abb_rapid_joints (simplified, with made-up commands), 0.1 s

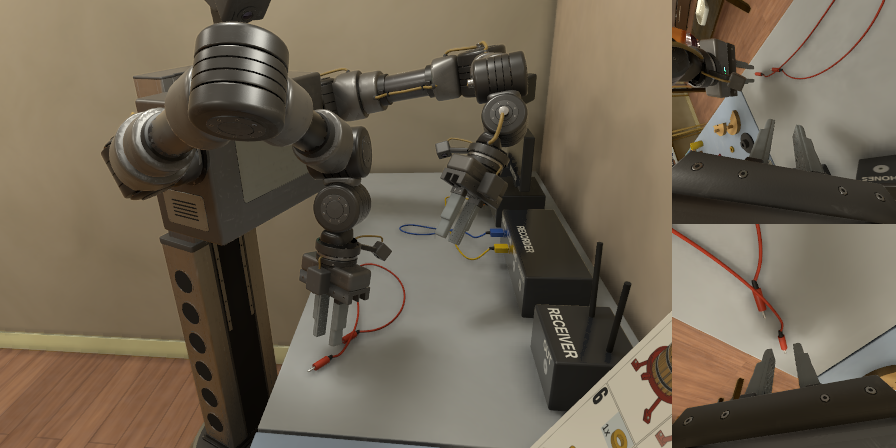R joints 117 17 -124 130 -68 12 -63, 395 -219 908, -5 -25 -97, 98 -21 1, 27. L joints 100 18 -89 90 -60 31 149, 515 -19 1021, -21 -58 -79, 34 72 -61, 27. Torso joints 678. Base. Camera 800 -734 1391, -53 74 -41, 83 56 -7
T_ROB_R: MoveAbsJ [116.8,17.0,-123.7,129.7,-68.4,11.6,-63.1], v10, fine, tool0;
T_ROB_R: g_MoveTo 26.7;
T_ROB_L: MoveAbsJ [100.2,18.2,-89.3,89.8,-60.2,30.5,149.5], v10, fine, tool0;
T_ROB_L: g_MoveTo 26.7;
Set_torso [677.8];
Set_base [0.0,0.0,0.0];

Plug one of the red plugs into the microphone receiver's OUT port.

T_ROB_R: MoveAbsJ [116.5,16.9,-123.6,129.4,-68.3,12.0,-62.1], v30, fine, tool0;
